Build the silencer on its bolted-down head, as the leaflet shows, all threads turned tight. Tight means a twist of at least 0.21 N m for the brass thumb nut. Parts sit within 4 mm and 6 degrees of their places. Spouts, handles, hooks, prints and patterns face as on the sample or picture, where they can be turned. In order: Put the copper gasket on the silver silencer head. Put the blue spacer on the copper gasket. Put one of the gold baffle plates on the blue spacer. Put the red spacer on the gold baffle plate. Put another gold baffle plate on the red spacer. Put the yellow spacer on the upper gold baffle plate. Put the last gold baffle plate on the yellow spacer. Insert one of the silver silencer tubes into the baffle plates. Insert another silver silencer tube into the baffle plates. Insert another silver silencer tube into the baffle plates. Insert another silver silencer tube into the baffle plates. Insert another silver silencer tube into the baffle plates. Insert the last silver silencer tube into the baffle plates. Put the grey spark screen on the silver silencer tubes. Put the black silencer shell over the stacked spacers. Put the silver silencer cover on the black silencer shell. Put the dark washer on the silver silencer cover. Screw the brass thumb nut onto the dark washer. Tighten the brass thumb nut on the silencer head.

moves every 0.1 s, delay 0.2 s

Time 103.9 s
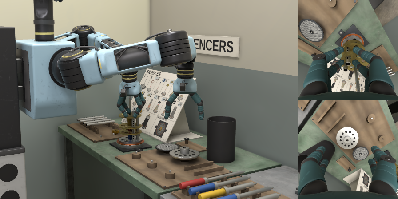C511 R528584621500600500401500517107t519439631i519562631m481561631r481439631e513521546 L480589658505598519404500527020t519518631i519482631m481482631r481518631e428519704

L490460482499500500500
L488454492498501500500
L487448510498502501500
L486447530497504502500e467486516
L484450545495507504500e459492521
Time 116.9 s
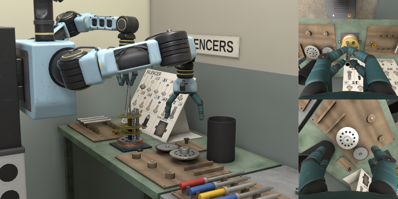C511 R528584621500600500401500517107t519439631i519562631m481561631r481439631e513521546 L474562664495600497451500587000t519505631i519492631m481486631r481512631e412506708

L496506497
L497503498
L498501499
hold
hold
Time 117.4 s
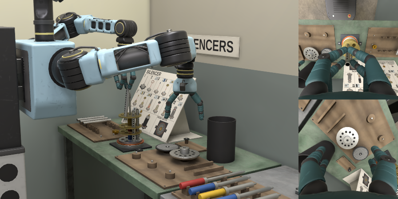C511 R528584621500600500401500517107t519439631i519562631m481561631r481439631e513521546 L472565663495600497451500587000t519505631i519492631m481486631r481512631e412507709

L497500499
L495501497
L492504494
L490509493
L491517494501500499500
L495525497502500497500e500504502
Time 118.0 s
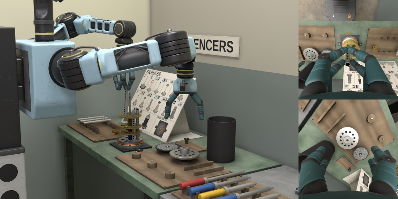C511 R528584621500600500401500517107t519439631i519562631m481561631r481439631e513521546 L470566662495600497451500587000t519505631i519492631m481486631r481512631e411507709

L498534499504500493500
L499539500507500488500
L499541500508500485500
L498538499508500485500
L498533498506500489500
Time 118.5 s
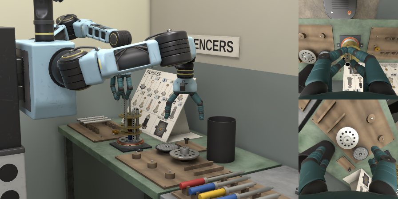C511 R528584621500600500401500517107t519439631i519562631m481561631r481439631e513521546 L470578662504600503450499587000t519505631i519492631m481486631r481512631e411510710

L497526498504500493500e505505500
L498518499e504503500
L499510499
L499505500
hold
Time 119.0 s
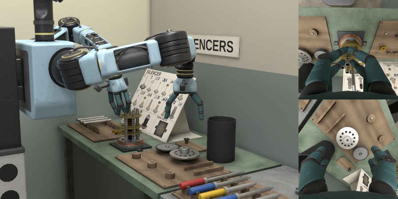C511 R528584621500600500401500517107t519439631i519562631m481561631r481439631e513521546 L470590662516598510450499587000t519505631i519492631m481486631r481512631e413512710

hold
hold
L499499499m500505499r500494498
Lt500502500i500500499m500503499r500497498
Lt500509500i500493500m500499499r500502499
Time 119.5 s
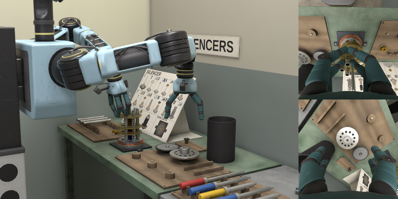C511 R528584621500600500401500517107t519439631i519562631m481561631r481439631e513521546 L470591662516598510450500587000t519505631i519492631m481485631r481512631e413512710

Lt500513501i500490501m500497500r500506500
Li500490501m500497500r500506500
Lt500506500m500497500
Li500497500
Li500499500m500499500
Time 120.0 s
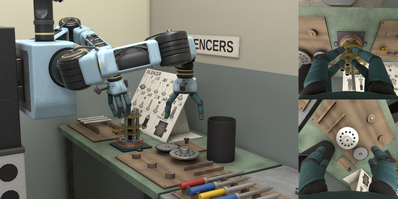C511 R528584621500600500401500517107t519439631i519562631m481561631r481439631e513521546 L470591661516598510450500587020t519518631i519482631m481482631r481518631e413512710

L499499500
L498497500i500501500
L497492499
L492482495
L486473493
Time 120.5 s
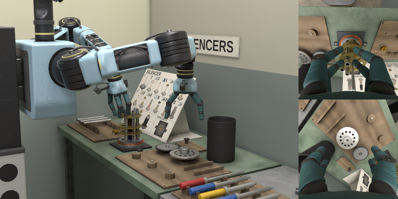C511 R528584621500600500401500517107t519439631i519562631m481561631r481439631e513521546 L469590661516598510450500587020t519518631i519482631m481482631r481518631e412512711

L478472496499500501500
L473477505498500503500
L474490526497500506500
L479501547495500509500e455518517
R499500500 L484511565494500511500e452525517
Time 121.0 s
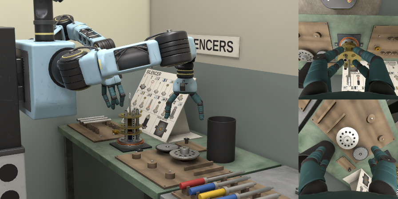C511 R528584621500600500401500517107t519439631i519562631m481561631r481439631e513521546 L462581662515599508450500587020t519518631i519482631m481482631r481518631e403510713

L486516574494500512500e455528514
L486518577494500512500e462527510
L486519578494500512500e472522506
L487519578494500512500e482518504
L487519578494500512500e494511502
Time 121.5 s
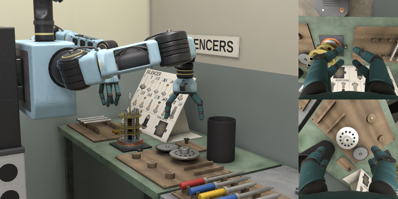C511 R528584621500600500401500517107t519439631i519562631m481561631r481439631e513521546 L455587694497600497451501587020t519518631i519482631m481482631r481518631e385521719

L487519579495500512500
L486519579495500512500
L486519579495500512500e519511502
L486519578495500512500e529514502
L487520575495500512500e538514500
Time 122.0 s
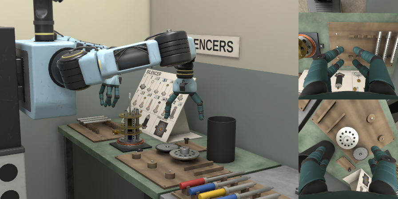C511 R528584621500600500401500517107t519439631i519562631m481561631r481439631e513521546 L450594723482598488451501587020t519518631i519482631m481482631r481518631e385525719

L488521569496500511500e546515498
L491524553497500509500
L493526536
L496521519500501503500
L497515508
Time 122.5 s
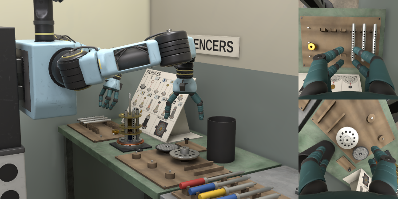C511 R528584621500600500401500517107t519439631i519562631m481561631r481439631e513521546 L446603749469593481450501587020t519518631i519482631m481482631r481518631e401532719

hold
hold
hold
hold
hold
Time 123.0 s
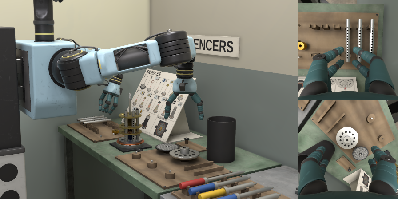C511 R528584621500600500401500517107t519439631i519562631m481561631r481439631e513521546 L446607751467593481451500587020t519518631i519482631m481482631r481518631e403534718

hold
L500499498
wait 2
L500500498i500499500
L500503498
L500511498
L500518499
L500522499
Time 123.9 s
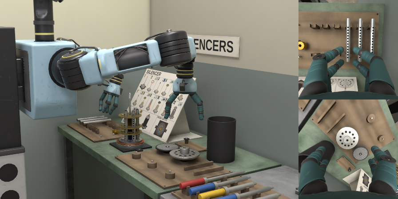C511 R528584621500600500401500517107t519439631i519562631m481561631r481439631e513521546 L446608751467593481451500587021t519518631i519482631m481482631r481518631e404535718

L500522499
L499516499
L499509498
hold
hold
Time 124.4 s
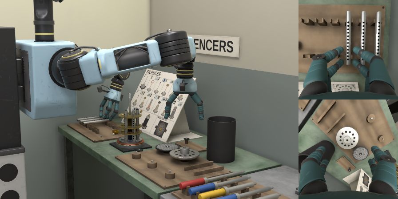C511 R528584621500600500401500517107t519439631i519562631m481561631r481439631e513521546 L446617751467593481451500587021t519518631i519481631m481482631r481518631e406539718

hold
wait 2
L499500499t500496500i500505500m500504500r500495500
L499501500
Lt500496500i500505500m500505500r500495500
L500500499t500496500i500506500m500505500r500495500
